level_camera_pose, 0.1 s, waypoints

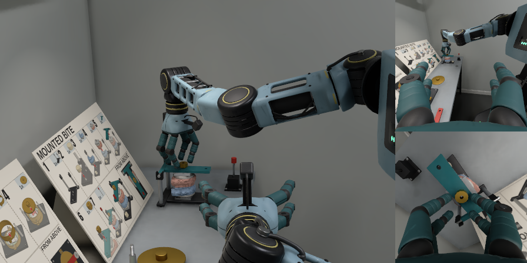R -70 563 1538, -1 100 0, -73 -1 -69, 31, tips 19 -24 131, 19 24 131, -19 23 131, -19 -23 131. L 64 380 855, 6 7 100, 100 0 -6, 112, tips 19 66 131, 19 -66 131, -19 -66 131, -19 66 131. Base. Camera 679, -1 30 95, 100 3 0
R483641635499600500427499431031t500500500i500500500m500500500r500500500 L516595464506507600600500494112t500500500i500500500m500500500r500500500 B500500500

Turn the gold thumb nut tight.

R481641633500600500461500408030i500499500
